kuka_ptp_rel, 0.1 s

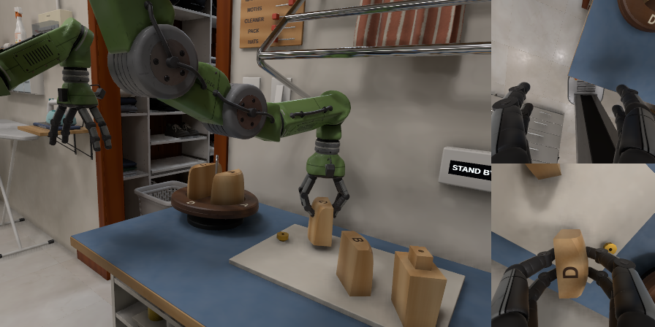R joints 25 20 34 42 140 118 6, 556 -419 107, 0 1 -100, -32 95 0, 33, tips 18 -27 146, 18 22 146, -18 27 146, -18 -27 146. L joints -6 -59 95 83 106 164 -159, 350 169 251, 0 0 -100, 0 -100 0, 126, tips 18 74 147, 18 -74 147, -18 -74 147, -18 74 147. Torso joints 826. Base. Camera -302 -556 403, 90 37 -21, 39 -92 4

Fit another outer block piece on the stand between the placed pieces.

R: PTP_REL {A1 -0.97, A2 -5.03, A3 4.41, A4 2.89, A5 -2.21, A6 3.63, A7 -3.16}
R: GRIP(18.5)
